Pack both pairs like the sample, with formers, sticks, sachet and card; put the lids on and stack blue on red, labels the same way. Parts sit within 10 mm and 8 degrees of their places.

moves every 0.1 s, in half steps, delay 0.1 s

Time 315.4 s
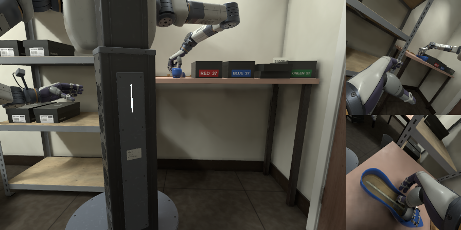C513 R501501570500600501400500505014t515532625i524561626m506561625r490540566l478539559e566435504 L393524463595523520511534407096t515512623i521394624m504394625r487393622l472396602e364497356

hold
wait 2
Rt500506500i500494500m501496501
hold
Rt500506500i500494500m500495500
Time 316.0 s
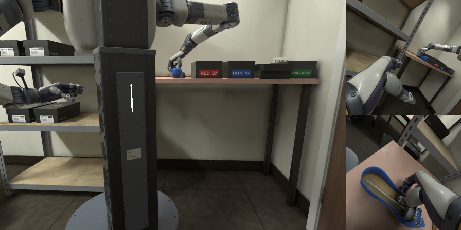C513 R501503570500600500400500505012t515533625i524560626m506560625r490540566l478539559e566435505 L393524463595523520511534407096t515512623i521394624m504394625r487393622l472396602e364497356

Rt500506499i500493499m500494499
R500484500t500506500m500494500
R500454500t500509497i499495498m500496498
R500416500t503527488i497489495m499490494r500500498l501500498e505502489
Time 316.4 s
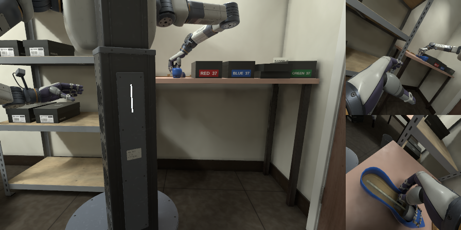C513 R501502570500600500400500505002t515537625i525554626m507555626r490540566l478539559e566435504 L393524463595523520511534407096t515512623i521394624m504394625r487393622l472396602e364497356

R500386500499502502500t506542476i495482491m498484489r500500497
R510372500499510502500t507545472i494479489m498481488l501500497
R526372501500522500500i494478489m498480488r500500497
R545392502500538500500i495477488r500500497l501500498
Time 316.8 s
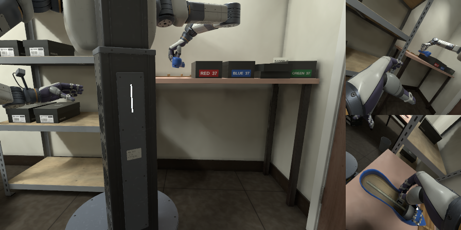C513 R502482570500600500400500507000t515540624i523553625m506554625r490540563l479539557e567435502 L393524463595523520511534407096t515512623i521394624m504394625r487393622l472396602e364497356

R559426503499554502500l500500498
R571462504499564502500r500500497l500500498
R574486503500566500500e519484425
R573498505502566501500r500501497l500501498
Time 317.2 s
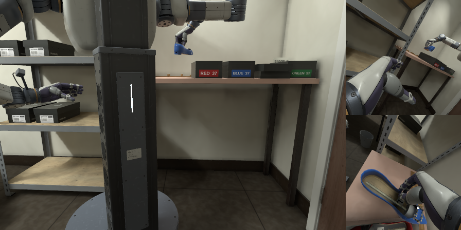C513 R513466571499600500408499540000t515541624i524553625m506554625r490540560l479539555e571432492 L393524463595523520511534407096t515512623i521394624m504394625r487393622l472396602e364497356

R571500504502566501500
R573500505502566501500
R574500503502566501500r500501498l500501498
R573500505502566501500
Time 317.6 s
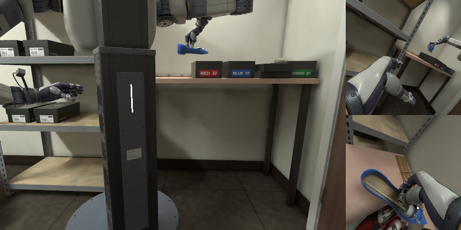C513 R528466572498600502436498577000t515541624i524553625m506554625r490541558l478540553e573428478 L393524463595523520511534407096t515512623i521394624m504394625r487393622l472396602e364497356

R571500504503566500500
R571500504503566500500r499502499l500501500
R571500504503566500500e492466473
R571500504500566500500
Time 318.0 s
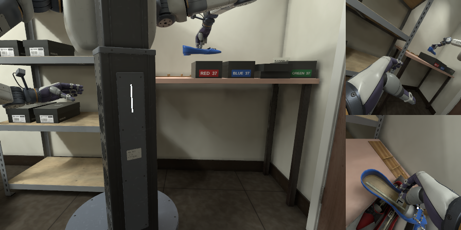C513 R542466573499600504477496597000t515541624i524553625m506554625r490542556l478541551e572420469 L393524463595523520511534407096t515512623i521394624m504394625r487393622l472396602e364497356

R573500505500566500500
R573500505503566500500
R570500505503566500500
R570498505503566500500
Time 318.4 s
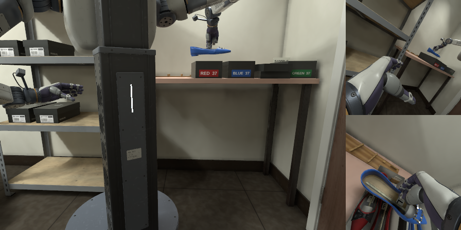C513 R557466574501600505523495597000t515541624i524553625m506554625r489543556l478542551e570414467 L393524463595523520511534407096t515512623i521394624m504394625r487393622l472396602e364497356

R573500505501568498500
R573500505501568498500
R573500505501566498500
R570500505501566498500e498504545
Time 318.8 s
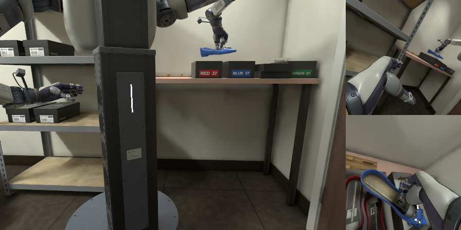C513 R572466575504600505564494577000t515541624i524553625m506554625r489543556l478542551e569410472 L393524463595523520511534407096t515512623i521394624m504394625r487393622l472396602e364497356

R570502505501566498500
R570504505501566498500
R570506505500564497500
R557518503500554497500
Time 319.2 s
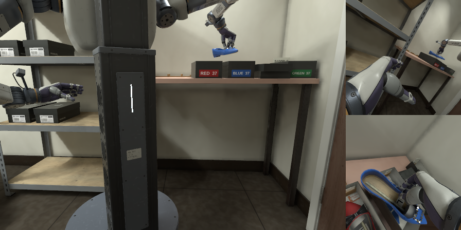C513 R586467576507600503591492540000t515541624i524553625m506554625r489543556l478542551e568411481 L393524463595523520511534407096t515512623i521394624m504394625r487393622l472396602e364497356

R538534502498536499500
R519536501500518500500
R507520500
hold
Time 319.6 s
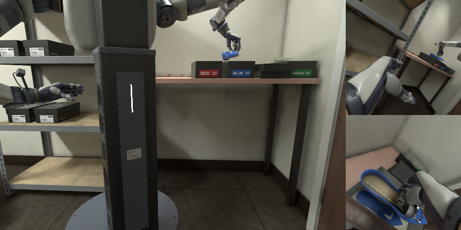C513 R595473577508600501599492514000t515541624i524553625m506554625r489543556l478542551e567414489 L393524463595523520511534407096t515512623i521394624m504394625r487393622l472396602e364497356

hold
hold
R501512498509502501500
R501526498516502502500
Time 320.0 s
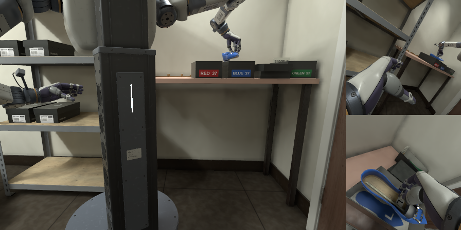C513 R595473577508600501599492513000t515541624i524553625m506554625r489543556l478542551e567415490 L393524463595523520511534407096t515512623i521394624m504394625r487393622l472396602e364497356

R500540497
R496548499
R490554500502500501500
R487556501
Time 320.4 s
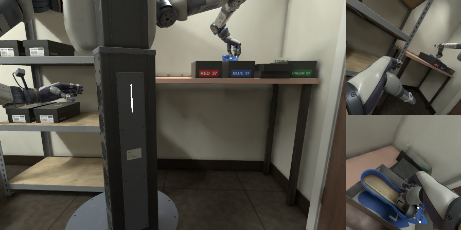C513 R595480577508599508599491512000t515541624i524553625m506554625r489543556l478542551e568415488 L393524462595523520511534407096t515512623i521394624m504394625r487393622l472396602e364497356

R490554500
R496554499
R498550499
R498548499
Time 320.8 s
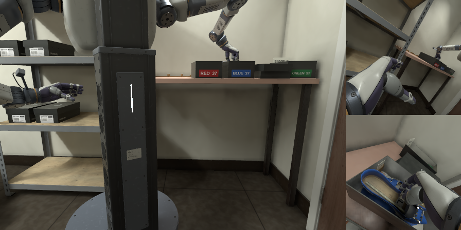C513 R593492577507599509599492512000t515541624i524553625m506554625r489543556l478542551e568418491 L393524463595523520511534407096t515512623i521394624m504394625r487393622l472396602e364497356

R498538499
R500530500
R500514500
hold
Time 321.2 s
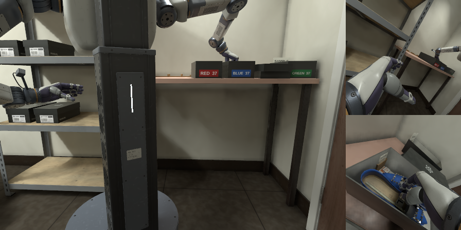C513 R593500577507599509599492511000t515541624i524553625m506554625r489543556l478542551e568420493 L393524463595523520511534407096t515512623i521394624m504394625r487393622l472396602e364497356

R500504500
hold
hold
R497502500t503524490i497488495m500490495
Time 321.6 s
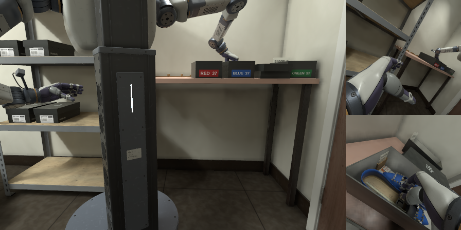C513 R593501577508599509599491511000t515541624i524553625m506554625r489543556l478542551e568420494 L393524463595523520511534407096t515512623i521394624m504394625r487393622l472396602e364497356

R496500499t500499500i500499500m500499500
R494492501t500498500i500502500m500502500
R497478500t500496500i500504500m499504500
R500452500t500493499i500508499m500507499r500499502l500499501
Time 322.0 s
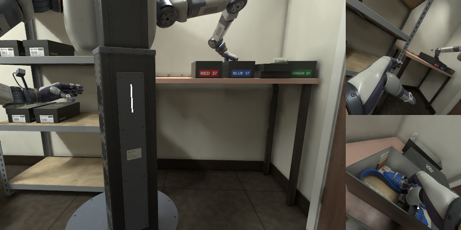C513 R592500577507599509599492512003t514537625i524555626m506556625r489543556l478542551e568420494 L393524463595523520511534407096t515512623i521394624m504394625r487393622l472396602e364497356

R500424500m500506500r501496504l501498505
R500396500t500497500i500504500m501502500r500499505l500499503
R498386496500496500500i500500501r500499503l501498505
R480398476497480500500i500499500r500501504l501499504
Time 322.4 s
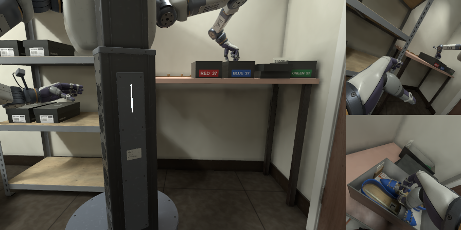C513 R592484577507599509599492512014t514532624i524562625m506561625r490541560l478540555e568416490 L393524463595523520511534407096t515512623i521394624m504394625r487393622l472396602e364497356

R458424455495462504500
R440452436492448504500r500501503
R433470428491440506500r500500502l500500502
R430482426489438505500l500500501e493484392
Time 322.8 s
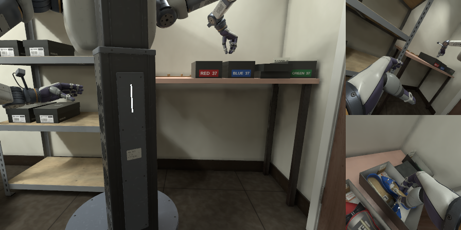C513 R583470567504600506592494538013t515533624i524561625m507560625r490542564l479539559e568408475 L393524463595523520511534407096t515512623i521394624m504394625r487393622l472396602e364497356

R434484431489440505500r500499501
R446488445490452503500r500499501
R460490459494466501500
R478496479497482500500
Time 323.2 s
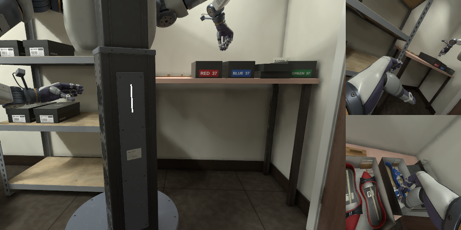C513 R571466554501600501572499570013t515533624i524561625m507560625r490541565l478539559e566405456 L393524462595523520511534407096t515512623i521394624m504394625r487393622l472396602e364497356

hold
hold
hold
hold
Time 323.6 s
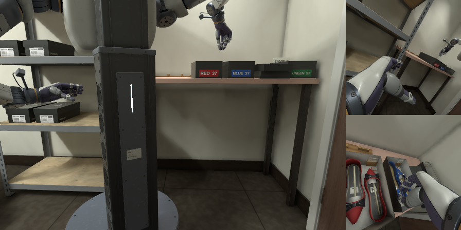C513 R569466552501600500568500573013t515533624i524561625m507560625r490540566l478539559e565405452 L393524463595523520511534407096t515512623i521394624m504394625r487393622l472396602e364497356

Rt505502500i501505501m500501501
Rt527513497i503526502m500513505r500499507l500500501
Rt545530484i504555493m500544505r499506532l500500516
Rt545546469i503569477m499571491r494546553l493522540
Rt521553458i500552474m498575474r494599528l481565536
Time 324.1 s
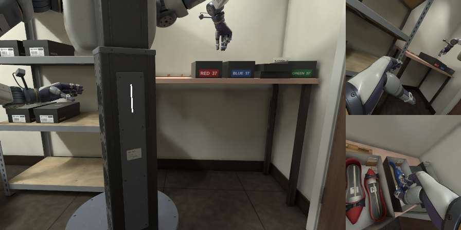C513 R569466552500600500568500573023t541544622i527588627m507577631r489538576l479538563e565405452 L393524463595523520511534407096t515512623i521394624m504394625r487393622l472396602e364497356

Rt498544462i499527480r495591503l479577512
Rt490525478r495554482l487558488
Rt493508494i500501499m499503496r499513491l497522487
Rt497496506i501494506m499474517r500493505
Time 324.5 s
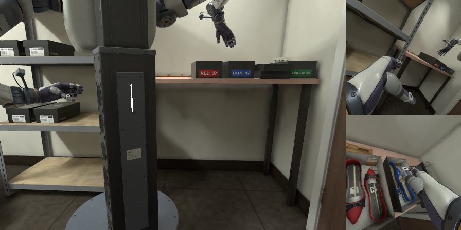C513 R569466552500600500568500573030t562600576i527640601m505651606r484636606l459613594e565405452 L393524463595523520511534407096t515512623i521394624m504394625r487393622l472396602e364497356

Rt492488514i501482515m500419516r503446517l503478513
Rt484483516i502477517m501395477r506406490l513436507
Rt477482512m501422441r506414451l518422475
Rt481490505i501489506r504456439l513446452
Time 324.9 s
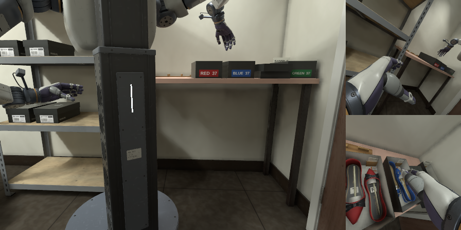C513 R569466552500600500568500573000t551591589i528624614m505571620r486582620l465591604e565405452 L393524463595523520511534407096t515512623i521394624m504394625r487393622l472396602e364497356

Rt490494502i500492503m500497474r501492462l507483460
Rt498497500m500500493l503500485
Rt500497501r500500497l501501495
R506502502498494503500l501500497
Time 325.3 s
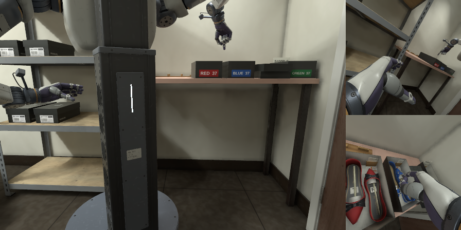C513 R569466552500600500568500573000t533580594i529611621m505540565r490537560l477537558e565405452 L393524463595523520511534407096t515512623i521394624m504394625r487393622l472396602e364497356

R515506506491482509500l500500498
R529512511485468511500l500500499
R541516515478458514500
R544518517475452514500
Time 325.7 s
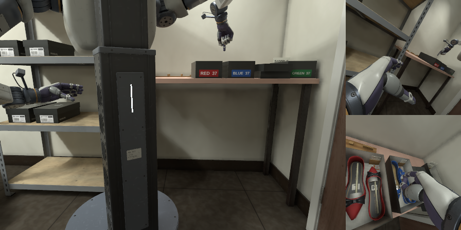C513 R572467553496600494559507580000t533578595i529610621m505540564r490537559l478537555e566407453 L393524463595523520511534407096t515512623i521394624m504394625r487393622l472396602e364497356

R546520518472450515500
R543520518473448510500
R542520517473450508500
R534516514475456504500
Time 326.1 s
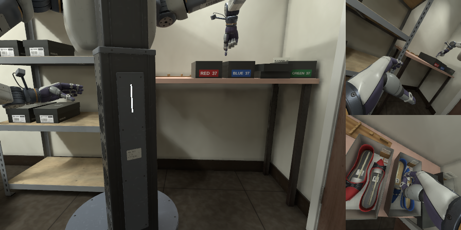C513 R581471556492596474528527592000t533578595i529610621m505540564r490537559l478537555e570415464 L393524463595523520511534407096t515512623i521394624m504394625r487393622l472396602e364497356

R525512510482468502500
R517508504488480499500
hold
hold
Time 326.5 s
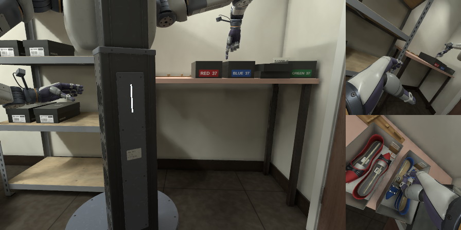C513 R587473558497592460505540591000t533578595i529610621m505540564r490537559l478537555e571418475 L393524463595523520511534407096t515512623i521394624m504394625r487393622l472396602e364497356

R500498500500500500500
hold
hold
R499526502
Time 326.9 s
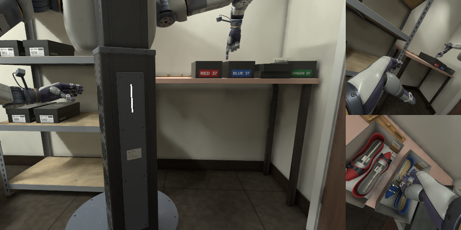C513 R587473558498591459504541591000t533578595i529610621m505540564r490537559l478537555e571419476 L393524463595523520511534407096t515512623i521394624m504394625r487393622l472396602e364497356

R499552502
R499568504
R499566504
R498564503
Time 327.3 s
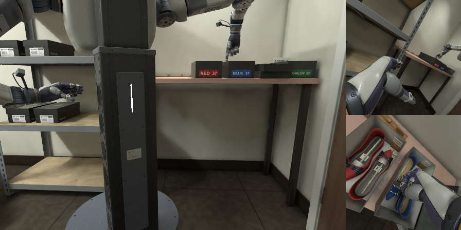C513 R587481558498591459504541591000t533578595i529610621m505540564r490537559l478537555e571420476 L393524463595523520511534407096t515512623i521394624m504394625r487393622l472396602e364497356

R499558502
R500546500
R500534500
R500526500
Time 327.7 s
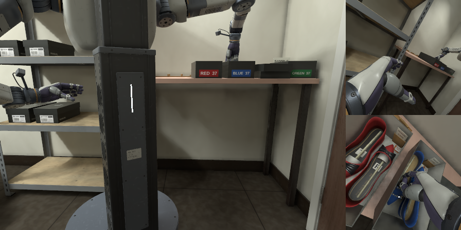C513 R587493558498591459504541591000t533578595i529610621m505540564r490537559l478537555e572423478 L393524463595523520511534407096t515512623i521394624m504394625r487393622l472396602e364497356

R500522500
R503514500
R504506501
R507504500
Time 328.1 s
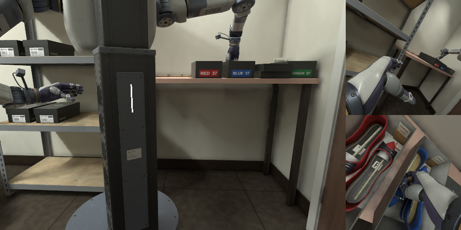C513 R587497558498591459504541591000t533578595i529610621m505540564r490537559l478537555e572424478 L393524463595523520511534407096t515512623i521394624m504394625r487393622l472396602e364497356

R513504499
R517502500
R516502499
R511502498
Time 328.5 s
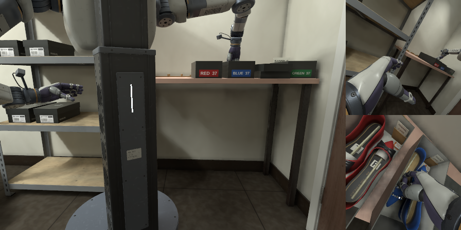C513 R589498558498592460504540591000t533578595i529609621m505540564r490537559l478537555e572424479 L393524463595523520511534407096t515512623i521394624m504394625r487393622l472396602e364497356

hold
hold
hold
R500476500
